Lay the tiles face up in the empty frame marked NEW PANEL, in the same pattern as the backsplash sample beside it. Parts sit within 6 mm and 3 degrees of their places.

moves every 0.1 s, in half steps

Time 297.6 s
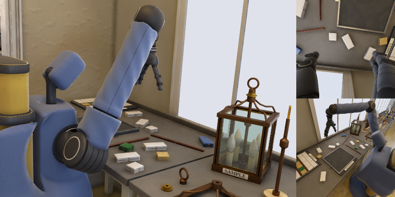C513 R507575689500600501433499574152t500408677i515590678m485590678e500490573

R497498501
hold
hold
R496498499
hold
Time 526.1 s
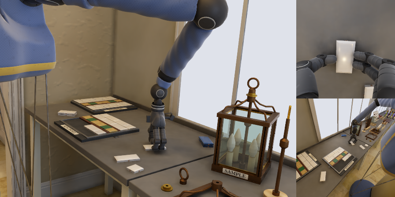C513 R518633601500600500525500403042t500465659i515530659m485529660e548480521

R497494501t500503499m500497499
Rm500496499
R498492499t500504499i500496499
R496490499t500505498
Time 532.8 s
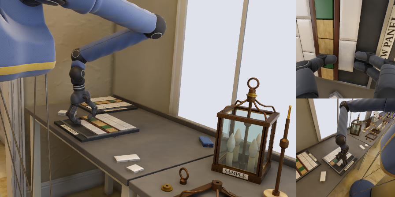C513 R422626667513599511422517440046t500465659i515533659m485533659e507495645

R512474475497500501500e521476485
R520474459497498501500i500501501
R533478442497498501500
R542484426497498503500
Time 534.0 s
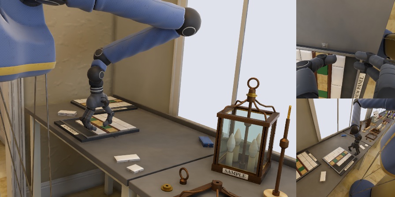C513 R451620618507599507424510436046t500465659i515534660m485534660e541488593

R549498412497498501500e545482348
R547498418497498503500e537472345
R544496421e528472341
R541498424499498502500e517478335
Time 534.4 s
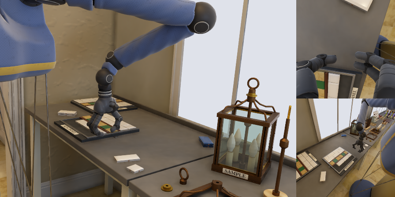C513 R462620599506600506425508435046t500465659i515534660m485534660e549484561

R542498426499498502500
R543498424497498501500
R542496426497498501500
R540498425497498503500
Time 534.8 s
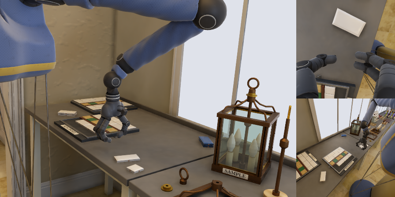C513 R472620583505600504426506433046t500465659i515534660m485534660e549480526

R542498426e464474334
R542498426499498502500e455470334
R543498424
R543498422499498502500
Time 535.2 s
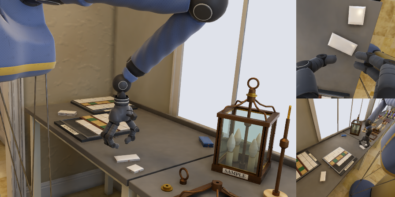C513 R481620566503600503427504432046t500465659i515534660m485534660e539475492

R545502419497498501500
R548506416497498501500
R546514421497498501500
R536520435497498501500e458478436
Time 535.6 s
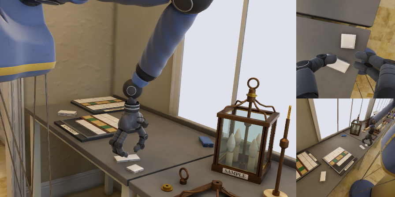C513 R492622548501600501428502431046t500465659i515534660m485534660e524471464

R526522454e482478476
R519522469497500501500e496484494
R508514486e502492505
R501504498e502496505
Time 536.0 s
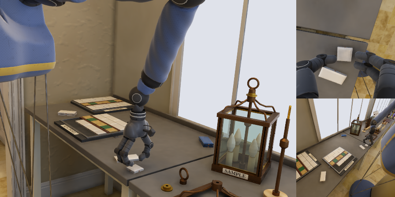C513 R496627541500600500428500430046t500465659i515534660m485534660e522467462

Re500498500
hold
hold
hold
hold
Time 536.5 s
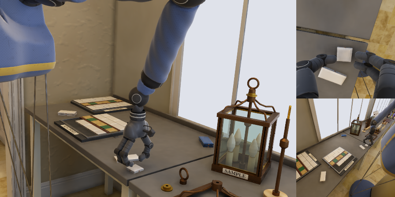C513 R496627541500600500428500430046t500465659i515534660m485534660e523467462

R497502501t500497504i500504505m500504505
R499504502500502500500t500497503i500504504
R499508502
R499512502500502500500
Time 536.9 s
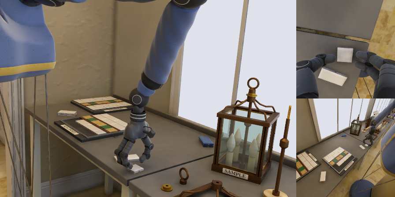C513 R497628541500600500428500431053t500462662i515537664m485538665e524468464

R499516502
R498514499
R498510499
R497506501
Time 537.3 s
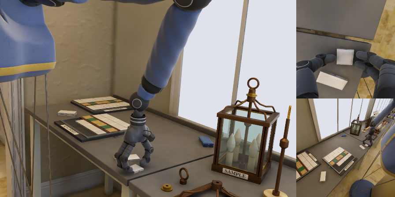C513 R497632541500600500427500431053t500462662i515537664m485538665e525469466

hold
hold
hold
R497502501t500506497i500495496m500495495
R497506501
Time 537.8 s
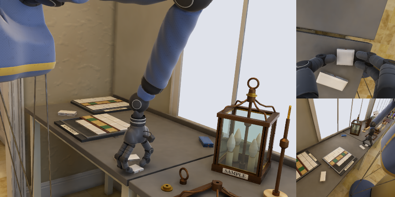C513 R497633541500600500427500431051t500463661i515536663m485537664e526470467

Ri500495497m500495496
Rt500499499i500496499m500497499
Rt500496502i500499499m500499499
Rt500499502i500498499m500498499
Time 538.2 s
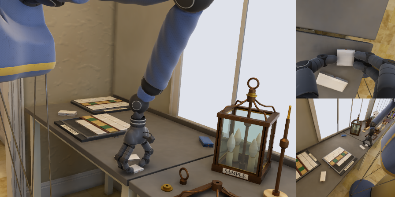C513 R497634541500600500427500431044t500465659i515532660m485532660e526470468

Rt500501500i500497499m500497499
Rt500503498
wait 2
R498496499t500503499i500496500m500496500
hold
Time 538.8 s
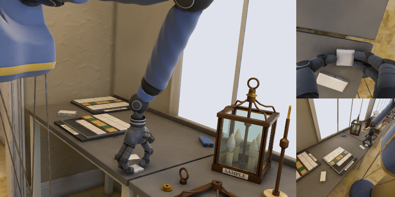C513 R497633541500600500427500431042t500466659i515530660m485530660e526470468

R497496501i500496499m500495499
R497496501t500504498i500496499
R497494501
Rt500506498i500495498m500495498
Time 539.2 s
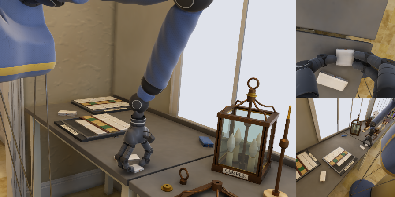C513 R497633541500600500427500431042t500465659i515530660m485530660e526470468

R496490499
R496484499
R494474504501500498500t500507497i500494498m500493498
R491464512
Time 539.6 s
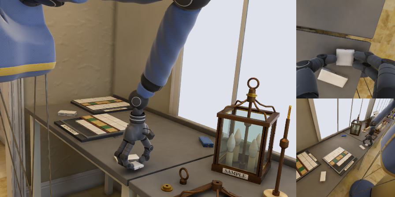C513 R496629542500600501427501431042t500465660i515529660m485529660e525469466

R483458521501502498500
R473458537501502498500
R464464554501502498500
R453474572501502498500
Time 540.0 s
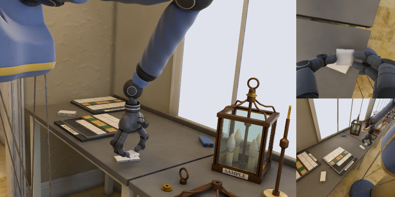C513 R490621552502600502426502433042t500465660i515529660m485529660e527469468

R446482582501502498500
R442490587501502498500t500508497i500493497m500492497
R442494589501502498500
R440496588501500498500
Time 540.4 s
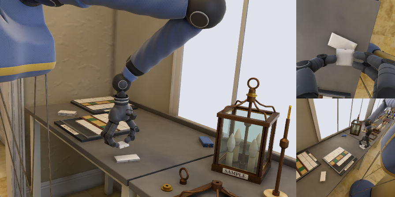C513 R478620571503600503425504434042t500465660i515529660m485529660e539480492

R442496587501500498500
R444498583501502496500
R445496581
R446496582503502499500
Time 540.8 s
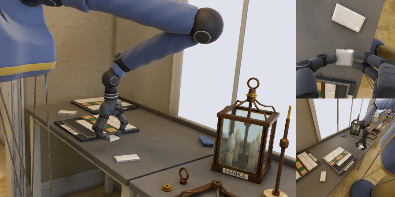C513 R466619590504600504425506434042t500465660i515529660m485529660e547492525

R446496582
R445498580501500498500
R445498581501502496500
R444498583501502496500
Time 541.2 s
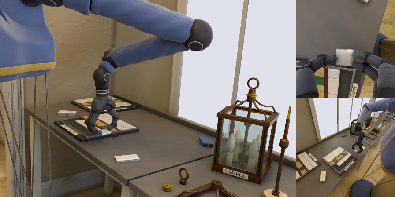C513 R455620608505600505424508436042t500465660i515529660m485529660e546501558

R443496585
R442496587501502496500e465518639
R442496587e458510634
R440496588501502496500e454508628
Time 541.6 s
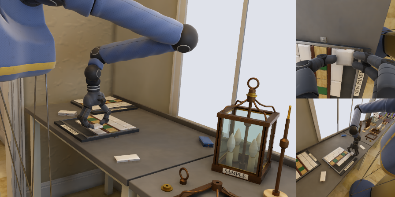C513 R443619627507600506423509437042t500465660i515529660m485529660e538506591

R442498589e451506614
R442498589503500497500e448478621
R440496586503500497500e445452629
R442496587503502497500e438452620
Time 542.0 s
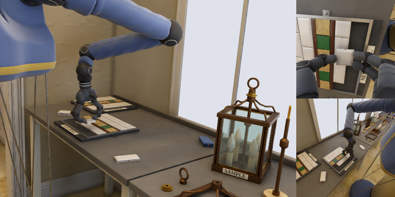C513 R431620647509599508423512437042t500465660i515529660m485529660e525501621

R442496589e435448610
R442496589503502499500t500508498m500492496e425436610
R442498589503502499500e423446597
R442502587503502499500e434478571
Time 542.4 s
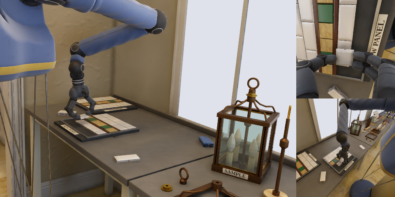C513 R418620667511599509422514439041t500465661i515528660m485528659e507490646

R445506580e442502550
R454512568503500499500
R464518554503502497500
R475518535
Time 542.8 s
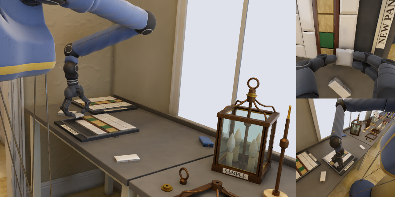C513 R409623681512599509422516440041t500465661i515528659m485528659e495491656

R484514519
hold
R496500500
hold
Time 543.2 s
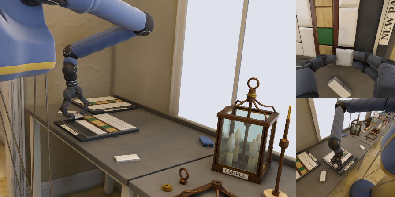C513 R408625682512599510422516440041t500465661i515528659m485528659e493493657

hold
hold
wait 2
R498498499506500502500
R497500497509500506500
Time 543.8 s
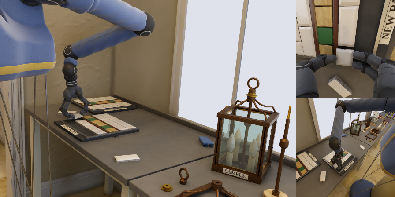C513 R408625682511599512421516441041t500465661i515528659m485528659e494493657

R498502495510500506500
R497502497510500506500
R497504497510500506500
R497506497509500506500
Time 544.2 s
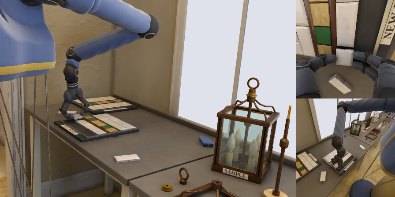C513 R408626682507598520420517442041t500465661i515528659m485528659e499496652

R497508497507500505500
R496508499
R498506499
hold
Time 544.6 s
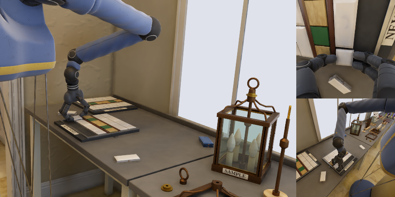C513 R408628682505597522420517442041t500465661i515528659m485528659e501498649

R499500497
R500500496499500497500
R499502497488500491500
R497502503479500483500
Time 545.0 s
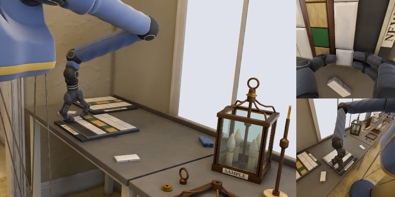C513 R408629681509598516421517441041t500465661i515528659m485528659e499498651

R494500504484500485500
R495498502
hold
R501498498498500499500
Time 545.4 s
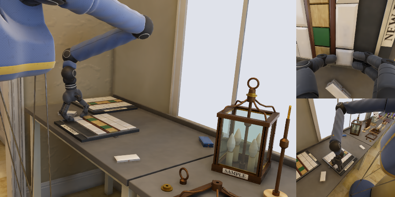C513 R408629682513598512422518440041t500465661i515528659m485528659e492497657

R498498499
hold
hold
hold
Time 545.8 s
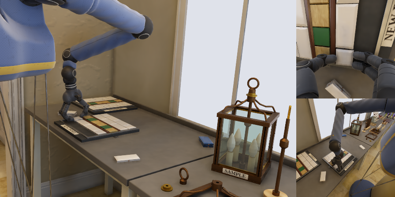C513 R408629682514598511422517440041t500465661i515528659m485528659e492497657

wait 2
Rt500505498i500497499m500496498
Rt500499500i500499500m500499500
R499498502t500499502i500502500m500502500
R505498504t500499501
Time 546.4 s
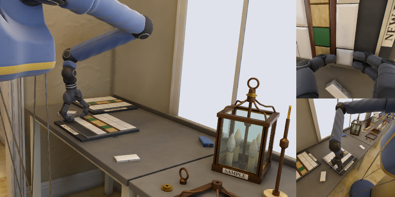C513 R408629682514598511422517440043t500464662i515529659m485529659e492497657

R507496505i500504500m500504500
R505498504t500501498
R503498503t500502498
Rt500502498
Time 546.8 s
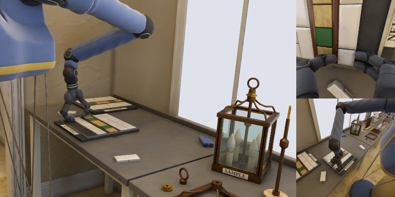C513 R410629683514598511422517440046t500465660i515533659m485533659e493496656

R497492501t500501499
R496486499m500499500e501488503
R496480500500498500500i500498500e506482502
R495478502499492502500m500498500
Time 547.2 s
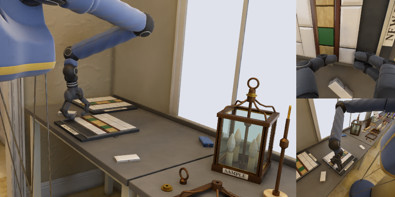C513 R410626683513599511422517439044t500466660i515532659m485532659e493494657

R492476510497484501500i500501500m500501500
R486474520497474503500t500499499
R479476532494468504500
R471482542494466504500m500501501
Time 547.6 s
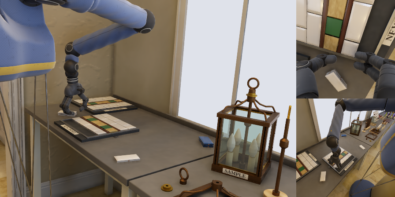C513 R406621689509599510436513424046t500465659i515533659m485533659e494490658

R464486553494468504500i500501501
R462490558494468504500e477482521
R461494560494466504500
R460496559494466504500
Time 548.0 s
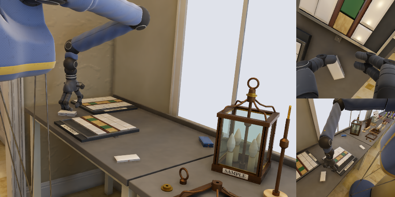C513 R398620701504600507457508410047t500465659i515534660m485534660e487486663

R461500560495468502500
R461504560495468502500
R464510553495468502500
R470518544495466502500
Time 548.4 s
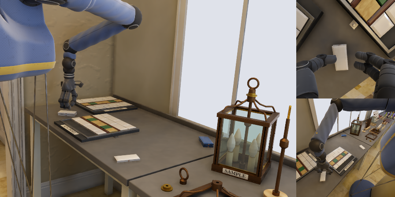C513 R391622713501600502481502402047t500465659i515534660m485534660e477486669

R477522532496472500500
R485520522497482501500
R492512510499490502500
R497504503
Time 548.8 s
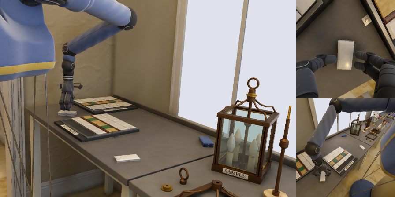C513 R388626718500600500493500400047t500465659i515534660m485534660e471488672

hold
R498498499501500498500
hold
hold
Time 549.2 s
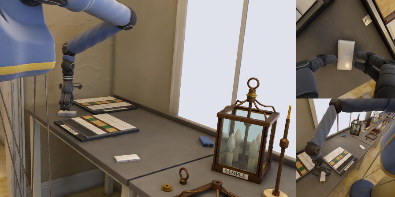C513 R388626718500600500494500400047t500465659i515534660m485534660e471487672

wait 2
R496500499t500497504i500503504m500504504
R494504500
R494506500
R494508500500502500500i500501501
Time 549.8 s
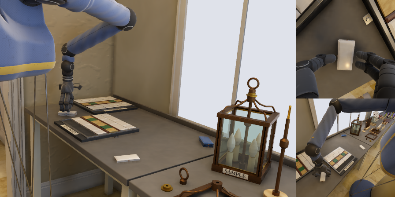C513 R388627718500600500493500400053t500462662i515537664m485538664e470488672

R496510500
R498510499
R498506499
R498504499
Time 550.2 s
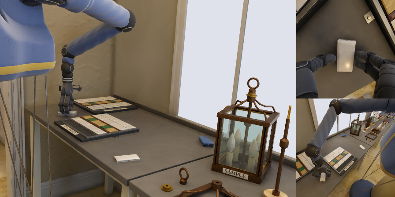C513 R387629718500600500493500400053t500462663i515537664m485538664e469490672

hold
hold
hold
R499502497t500505496i500495496m500494496
R499506497
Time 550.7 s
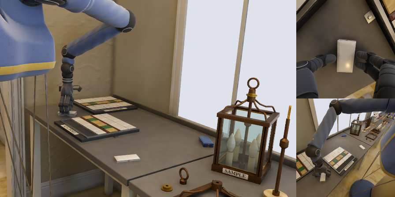C513 R388630718500600500493500400051t500463662i515536664m485537663e469491672

hold
Ri500497499m500497499
Rt500495503i500494499m500495499
Rm500495500
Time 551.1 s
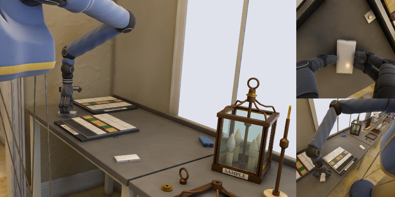C513 R388631718500600500493500400043t500465659i515531660m485531660e469491672

Ri500495500m500495500
Ri500501500m500495500
Rt500504497i500500499m500500499
Rt500506496i500498499m500499499
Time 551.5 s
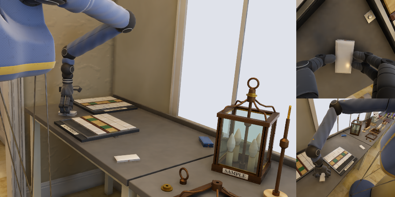C513 R388631718500600500493500400044t500462662i515528660m485527660e469491672

R498498499t500506497
R496496499m500498499e499492502
Ri500496499m500497499e497494503
R498496499t500504498m500496499
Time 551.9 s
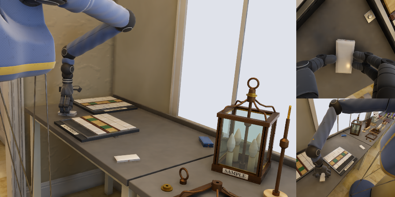C513 R387631718500600500493500400042t500464660i515528660m485528660e469490673

hold
R498494499
R498490499t500506498i500495498m500495498
R498484499
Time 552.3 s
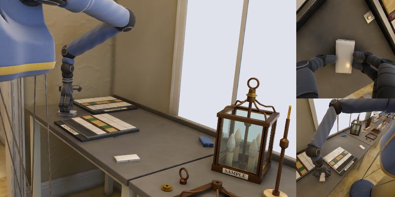C513 R388629718500600500493500400042t500464660i515528660m485528660e469489673

R500476494502504501500
R505470487502508501500t500507497i500494497m500494497
R513468473502514501500
R519468456503520499500
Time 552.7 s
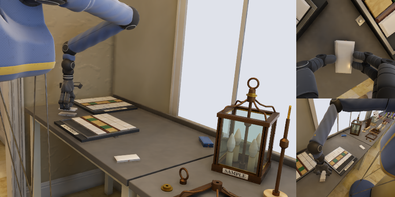C513 R390623713500600502484502401042t500464660i515528660m485528660e474487671

R531472437503522499500
R537480422502522501500
R544488410500524500500
R549492403501524498500e564500456
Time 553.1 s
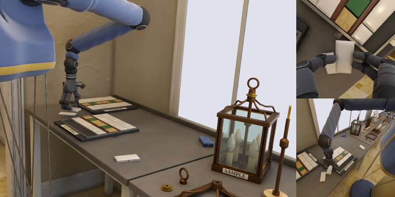C513 R399620696500600504467504406042t500463660i515528660m485527660e488486663

R549496401501522498500e563500454
R548498400501522498500e565504450
R548500400501522498500
R549500401501522498500
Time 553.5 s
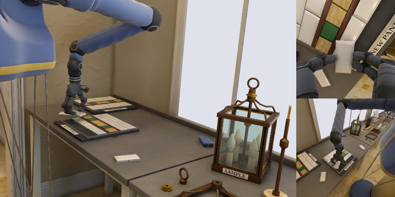C513 R410620674502600506452506413042t500463660i515528660m485527660e502487652

R549498403501522498500
R549498403501522498500e554504444
R547498402501522498500e552502443
R547500402501522498500
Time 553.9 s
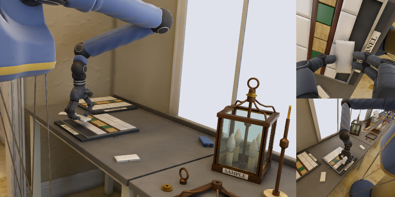C513 R421620653504600507437508422042t500463660i515528660m485527660e514488640

R547504402501522496500
R546508409501522496500
R538514420501522498500e539518438
R530520434501522498500e530516450
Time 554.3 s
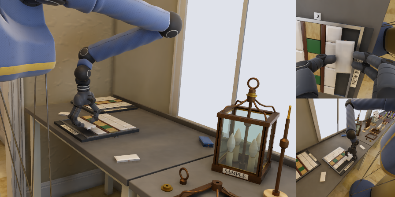C513 R431623634506600508425510434042t500463660i515528660m485527660e524492626

R520520459499516497500e518518464
R509516476499510497500
R503508488
hold
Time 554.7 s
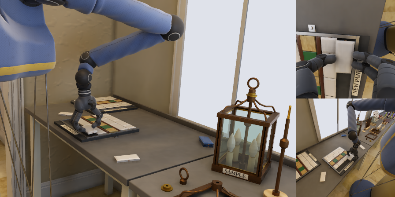C513 R433626629508599507421510439042t500463660i515528660m485527660e526496621

hold
hold
Rt500507498i500493497m500494497
hold
hold
